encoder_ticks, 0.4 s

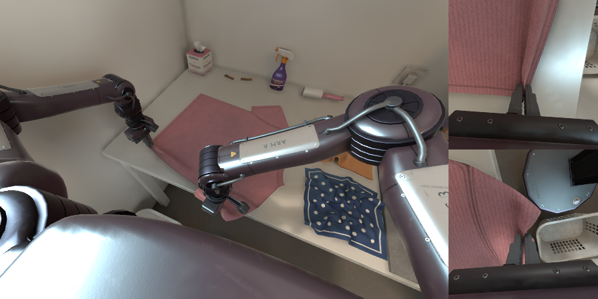R joints 96 -14 -117 99 -61 1 122, 290 109 27, 0 0 -100, -99 17 -1, 5. L joints 94 73 -118 82 -66 4 0, 441 500 27, 0 0 -100, -98 17 0, 3. Torso joints 707. Base. Head 20 54. Camera 124 29 628, 55 20 -81, 34 -94 0
3142,1886,718,3174,1351,2061,3435,5,3122,2880,702,2983,1294,2098,2045,3,707,0,0,2048,2276,2666

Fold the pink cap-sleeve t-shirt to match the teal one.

3110,1866,745,3198,1313,2026,3478,7,3152,2952,679,3055,1290,2068,2038,0,707,0,0,2048,2276,2666
